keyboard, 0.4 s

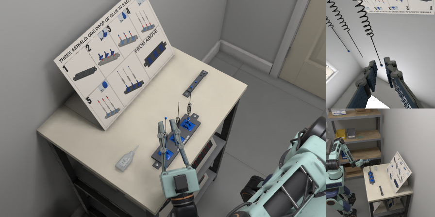R 10 880 518, -20 -49 85, -97 1 -23, 20. Base. Camera 1084, 0 83 55, 100 0 0

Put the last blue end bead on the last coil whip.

> d8 r20 s34 k3 j8 x3
